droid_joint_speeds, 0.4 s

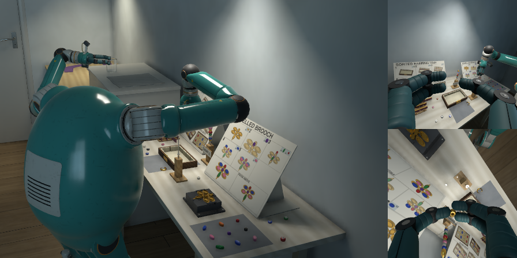R joints 87 48 -56 106 -90 101 145, 433 -100 232, 6 1 -100, -35 94 -1, 3, tips 0 -12 129, 12 7 130, -12 11 131. L joints 35 61 30 80 -57 88 -131, 471 410 436, 47 -88 -8, -88 -47 11, 21, tips 0 20 129, 12 -18 130, -12 -18 130. Torso joints 484. Base. Camera -928 -1116 846, 76 56 -34, 60 -80 2

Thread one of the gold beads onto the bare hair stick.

[0.22, -0.09, -0.20, -0.20, 0.16, -0.06, -0.07, 1.00, 0.000, 0.000, 0.000, 0.000, 0.000, 0.000, 0.000, 0.000, 0.000, 0.00, 0.00, 0.00, 0.00, 0.00, 0.00, 0.00, 0.84, 0.000, 0.000, 0.000, 0.000, 0.000, 0.000, 0.000, 0.000, 0.000, 0.001, 0.000, 0.000, 0.000]
